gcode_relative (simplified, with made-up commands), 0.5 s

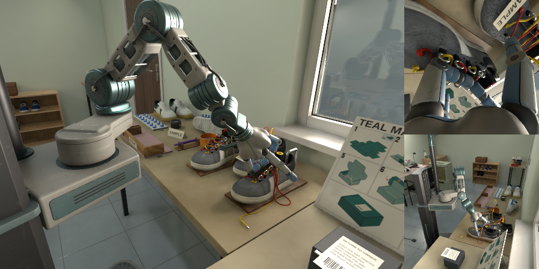R 449 -380 103, 57 -37 -74, 64 -37 68, 0, tips 0 -8 128, 98 0 156, 0 8 128, -98 0 156. Base. Camera -229 -583 456, 77 54 -35, 58 -82 0

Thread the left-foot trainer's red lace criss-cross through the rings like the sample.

G91 G1 X10.6 Y12.3 Z-0.5 A-4.3 B2.4 C13.4 S0.0
